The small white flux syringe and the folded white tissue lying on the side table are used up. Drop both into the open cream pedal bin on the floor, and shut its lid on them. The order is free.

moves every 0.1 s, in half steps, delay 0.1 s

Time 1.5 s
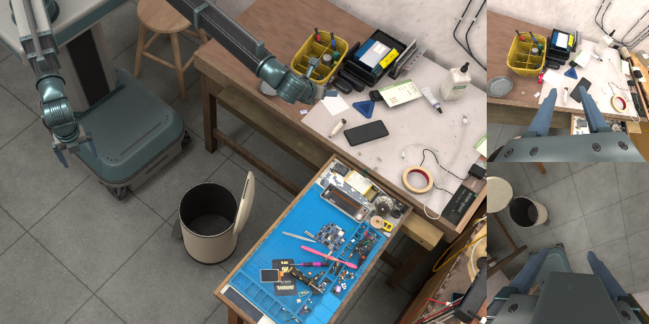C561 R387851443500600500408500460080e379788467 L578829498557566550580471447044e525788487

R490496501 L557428505556528499500
L545440504546520500500
L531456506531514500500
L518472505518508499500
hold
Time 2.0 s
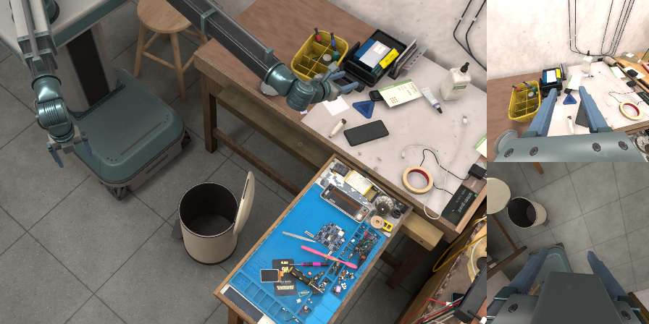C561 R385851443500600500408500461080e376788467 L591815499568543559566499425044e531788481

hold
L499494502500500500500
R499496502
L498496501
R499502502 L498502501
R499510502e502514499 L499510502e502514499
R501520502e501524498 L501520502e502524499
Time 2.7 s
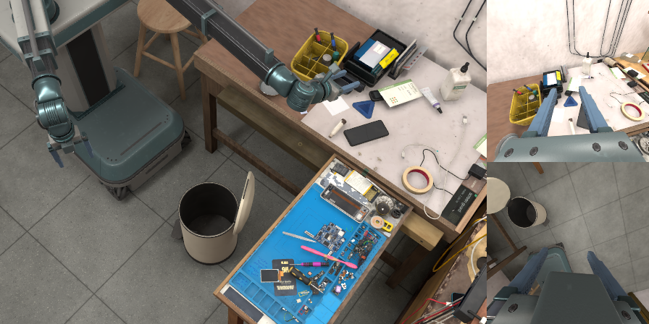C561 R385851443500600500408500461080e376788467 L591815499569542559565500424044e531788481

R500530500e501532498 L501528502e502532499
R500538500e501538498 L499536502e502538499
R499546502e502544499 L499544502e502544499
R499552502e502544499 L499552502e504544501
R499554502e502544499 L499552502e504544501
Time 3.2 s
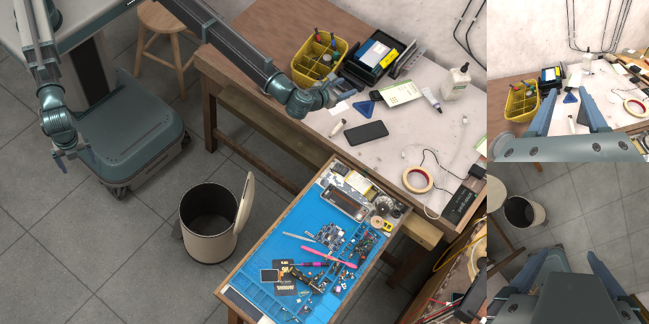C561 R385860443500600500408500461080e377797467 L591824499569542559565500424044e531797481

R499554502e501544498 L498548501e502544499
R498554501e501544498 L500546500e501544498
R500556500e501544498 L501546502e502544499
R501554502e501542498 L499546502e502542499
R499554502e502544499 L499544502e500544500
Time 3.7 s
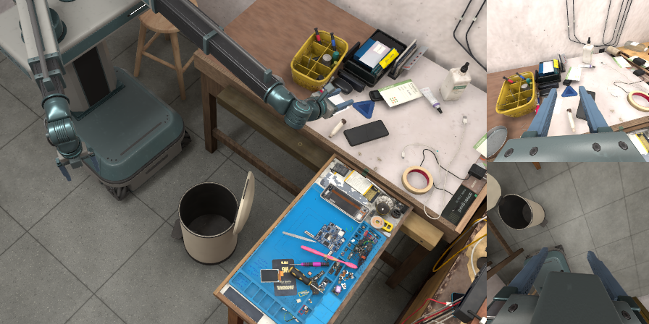C561 R385873443500600500408500461080e376810467 L591838499568544559565500424044e532810481

R499554502e502544499 L498544501e502544499
R500554500e501544498 L498544501e502544499
R500554500e501544498 L499546502e502544499
R499554502e502544499 L499546502e502544499
R499552502e502544499 L501544502e502544499
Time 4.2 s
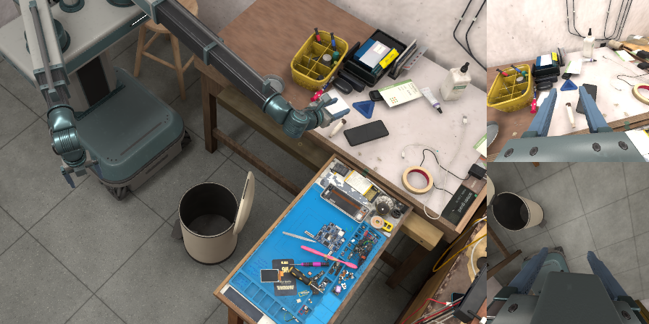C561 R385885443500600500408500461080e377822467 L591850499568544559565500424044e531822481

R499554502e502544499 L501546502e502544499
R500552500e501544498 L499544502e502544499
R500552500e501544498 L499544502e500544500
R499552502e502544499 L498544501e501544498
R499554502e502544499 L500546500e502544499
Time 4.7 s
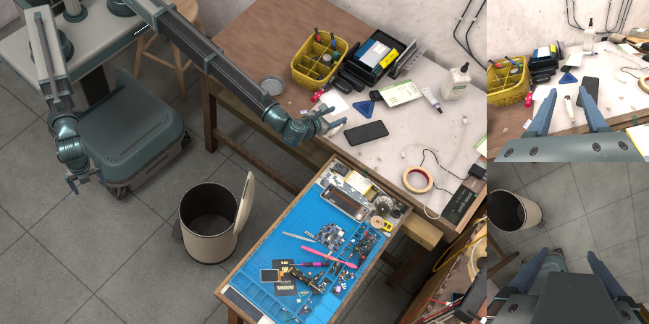C561 R385898443500600500408500461080e377835467 L591863499568543559565500424044e531835481

R500552500e501544498 L500544500e502544499
R500554500e501544498 L499544502e502544499
R499550502e502544499 L499542502e500544500
R499544502e502544499 L499536502e499544498
R500534500e502538499 L500528500e499538496
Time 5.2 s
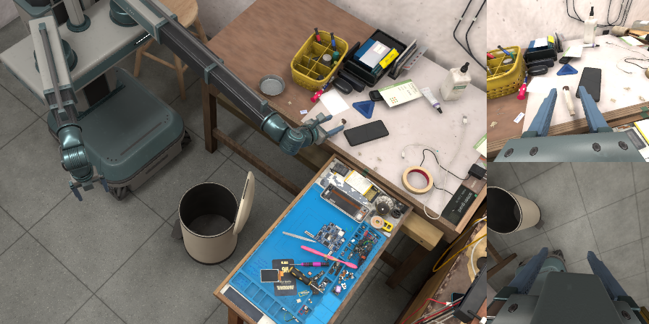C561 R385910443500600500408500461080e377847467 L591875499568543559565500424044e531847481

R500520500e501524498 L500516500e499524498
R499506502e502510499 L499504502e500510500
L499498502
hold
hold
L501498502498500501490
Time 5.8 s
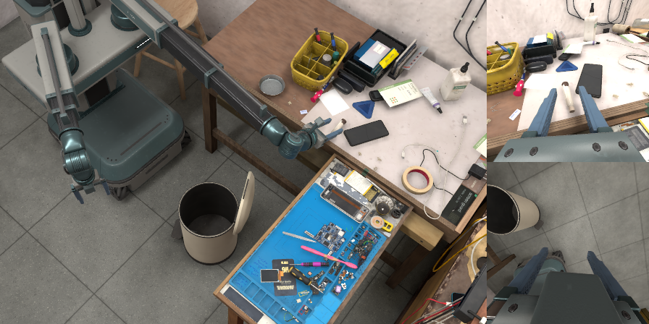C561 R385916443500600500408500461080e376853467 L591880499569542559565500424044e531853481

L501510504495498505500
L500522508491498511500
L503534510487498514500
L505540511484498517500
L509536510486500516500
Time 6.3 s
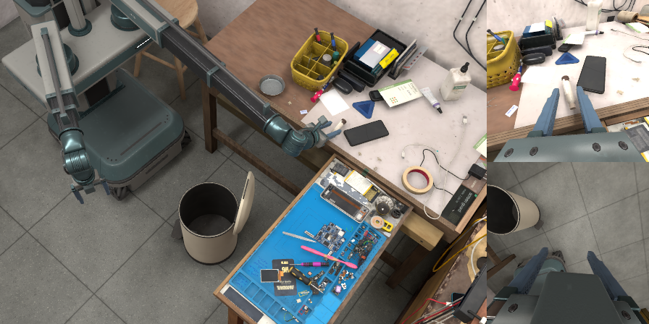C561 R385916443500600500408500461080e376853467 L592886500564552557567500425034e534853483

L506524509489500511500
L504512505
hold
hold
L499496502500500500466
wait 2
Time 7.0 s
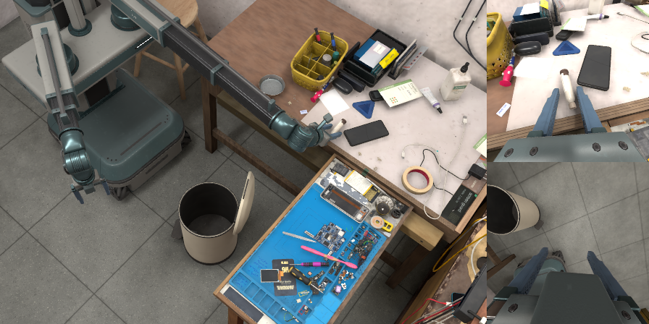C561 R385916443500600500408500461080e376853467 L593891502560560553567500426034e538853486

hold
hold
hold
hold
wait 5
L498484501505500495500
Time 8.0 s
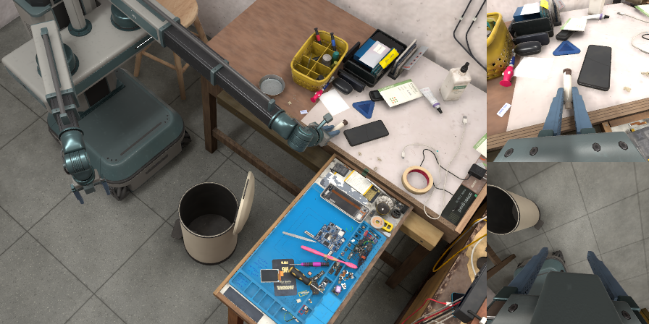C561 R385916443500600500408500461080e376853467 L593891502560560553567500426016e538853487

L496470499509500489500
L491452496516502483500
L479442493521502478500
L450452485516508483500
L421472478510514491500
